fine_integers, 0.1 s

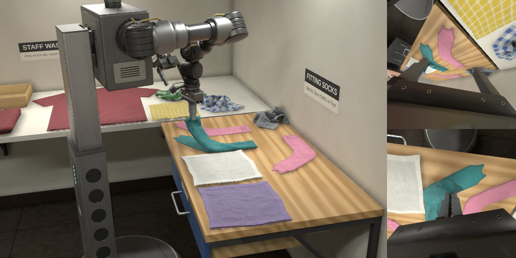R 346 -24 934, -1 -1 -100, -13 99 -1, 4. L 403 321 1005, 19 -54 -82, 94 34 0, 110. Base. Camera -364 -1725 1608, 36 86 -37, 92 -40 -3
34614,-2350,93399,2089,-31267,93,383,40314,32081,100471,14923,21298,-4759,11000,0,0,0

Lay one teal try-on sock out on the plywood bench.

34482,-542,91582,2258,-31285,20,558,40333,32086,100514,14923,21297,-4755,11000,1,0,0
